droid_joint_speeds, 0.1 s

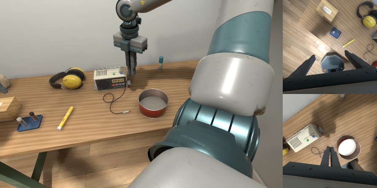R joints -10 123 0 120 -66 65 -67, 437 -487 153, 0 0 -100, -100 -8 0, 6. L joints 95 8 -66 83 92 -115 77, 602 -23 260, 0 0 -100, 0 -100 0, 128. Torso joints 608. Camera 101 -70 536, 40 -59 -70, -83 -56 0

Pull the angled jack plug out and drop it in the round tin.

[0.46, 0.05, -0.48, 0.31, -0.05, -0.09, 0.75, 1.00, 0.00, 0.00, 0.00, 0.00, 0.00, 0.00, 0.00, 0.00, 0.000]
